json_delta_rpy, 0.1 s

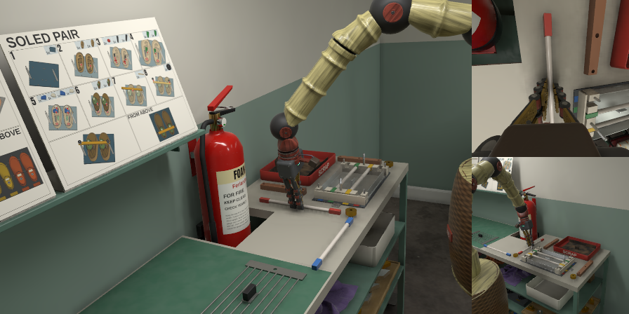R 640 -73 23, -7 -23 -97, -30 -92 24, 11. Base. Camera 462 1263 645, 25 -91 -32, -97 -23 -9

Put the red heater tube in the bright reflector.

{"arm": {"position": {"x": 0.3, "y": 0.3, "z": 4.0}, "grip": 0.05}}
